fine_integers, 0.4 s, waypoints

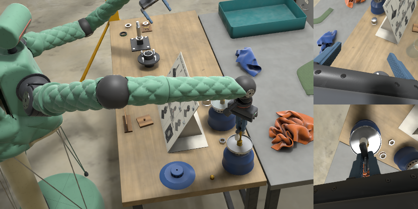R 738 -777 226, 1 1 -100, -33 94 0, 14. L 837 29 351, 19 -72 -66, -95 3 -31, 110. Camera -63 -1667 1388, 33 68 -65, 86 -50 -8
73833,-77710,22556,-5309,30881,74,1352,83727,2903,35097,16696,-19703,10483,11000

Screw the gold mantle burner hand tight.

73808,-77885,22416,-5304,30893,117,7680,83769,2857,35069,16688,-19699,10501,11000
